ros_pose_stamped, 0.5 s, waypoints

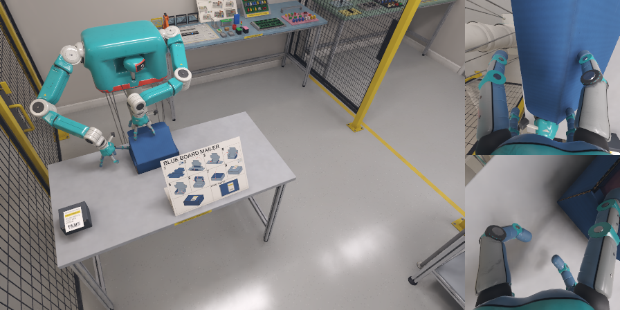R 407 -223 886, 1 35 -94, 100 2 1, 46, tips 0 -30 111, 99 0 106, 0 30 111, -96 0 108. L 399 -53 1036, -16 0 -99, 68 72 -11, 126, tips 0 72 123, 73 0 124, 0 -72 124, -72 0 123. Base. Camera 1692 -203 2185, -59 34 -74, 44 89 5
right_pose: {position: {x: 0.4068, y: -0.2230, z: 0.8862}, orientation: {x: -0.688, y: -0.704, z: -0.129, w: 0.121}}
right_gripper: {position: 0.0460}
right_thumb: {thumb_x: 0.0000, thumb_y: -0.0295, thumb_z: 0.1113}
right_index: {index_x: 0.0985, index_y: 0.0000, index_z: 0.1062}
right_middle: {middle_x: 0.0000, middle_y: 0.0299, middle_z: 0.1112}
right_ring: {ring_x: -0.0960, ring_y: 0.0000, ring_z: 0.1085}
left_pose: {position: {x: 0.3991, y: -0.0534, z: 1.0364}, orientation: {x: -0.370, y: -0.926, z: 0.031, w: 0.073}}
left_gripper: {position: 0.1261}
left_thumb: {thumb_x: 0.0000, thumb_y: 0.0722, thumb_z: 0.1231}
left_index: {index_x: 0.0725, index_y: 0.0000, index_z: 0.1235}
left_middle: {middle_x: 0.0000, middle_y: -0.0719, middle_z: 0.1236}
left_ring: {ring_x: -0.0724, ring_y: 0.0000, ring_z: 0.1231}
base: {forward: 0.0000, left: 0.0000, turn_left: 0.000}

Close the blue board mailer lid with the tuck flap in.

right_pose: {position: {x: 0.4060, y: -0.2241, z: 0.8842}, orientation: {x: -0.689, y: -0.706, z: -0.119, w: 0.114}}
right_thumb: {thumb_x: 0.0000, thumb_y: -0.0302, thumb_z: 0.1106}
right_index: {index_x: 0.1001, index_y: 0.0000, index_z: 0.1021}
right_middle: {middle_x: 0.0000, middle_y: 0.0298, middle_z: 0.1113}
right_ring: {ring_x: -0.0963, ring_y: 0.0000, ring_z: 0.1082}
left_pose: {position: {x: 0.4215, y: -0.0524, z: 1.0218}, orientation: {x: -0.368, y: -0.922, z: 0.046, w: 0.109}}
left_thumb: {thumb_x: 0.0000, thumb_y: 0.0710, thumb_z: 0.1235}
left_index: {index_x: 0.0728, index_y: 0.0000, index_z: 0.1234}
left_middle: {middle_x: 0.0000, middle_y: -0.0723, middle_z: 0.1235}
left_ring: {ring_x: -0.0707, ring_y: 0.0000, ring_z: 0.1238}
base: {forward: 0.0001, left: 0.0000, turn_left: 0.000}
